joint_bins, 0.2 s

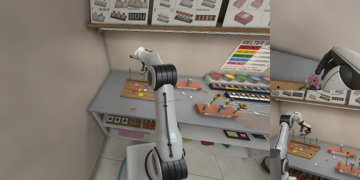R joints -1 36 70 -47 58 42, 821 -54 132, -1 0 -100, 76 -65 -1, 21, tips 24 37 155, 24 96 157, 9 62 105, -14 58 92, -30 56 84. Torso joints 419. Base. Camera 23 147 688, 70 -8 -71, -12 -99 0

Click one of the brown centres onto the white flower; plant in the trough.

128 126 124 129 134 122 38 128 128 128 128 128 128 128 128 128 128 128 129 128 128 128 128 128 128 128
